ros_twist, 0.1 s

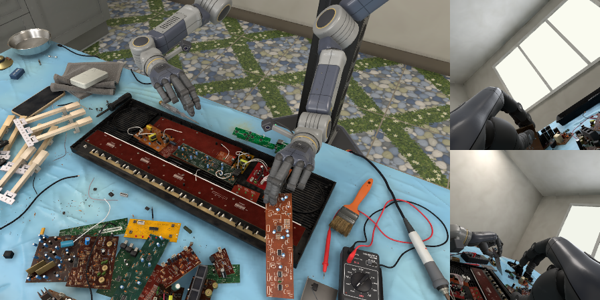R 602 -148 153, 29 73 -62, 41 49 77, 40, tips 15 22 124, 24 78 126, 6 75 125, -10 40 66, -21 39 59. L 718 121 119, 87 6 -50, -49 -4 -87, 0, tips 15 -40 123, 22 -52 125, 9 -53 124, -10 -42 56, -22 -42 51. Camera 1122 254 693, -59 -35 -72, -51 86 0

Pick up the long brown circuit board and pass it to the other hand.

right_twist: {linear: {x: 0.000, y: 0.000, z: 0.000}, angular: {x: 0.00, y: 0.00, z: 0.00}}
right_gripper: {position: 0.026}
right_thumb: {thumb_x: 0.000, thumb_y: 0.000, thumb_z: 0.000}
right_index: {index_x: 0.000, index_y: 0.000, index_z: 0.000}
right_middle: {middle_x: 0.000, middle_y: 0.000, middle_z: 0.000}
right_ring: {ring_x: 0.000, ring_y: 0.000, ring_z: 0.000}
right_little: {little_x: 0.000, little_y: 0.000, little_z: 0.000}
left_twist: {linear: {x: -0.055, y: -0.020, z: 0.146}, angular: {x: 0.04, y: -0.48, z: -0.21}}
left_gripper: {position: 0.000}
left_thumb: {thumb_x: 0.000, thumb_y: 0.000, thumb_z: 0.000}
left_index: {index_x: 0.000, index_y: 0.000, index_z: 0.000}
left_middle: {middle_x: 0.000, middle_y: 0.000, middle_z: 0.000}
left_ring: {ring_x: 0.000, ring_y: 0.000, ring_z: 0.000}
left_little: {little_x: 0.000, little_y: 0.000, little_z: 0.000}
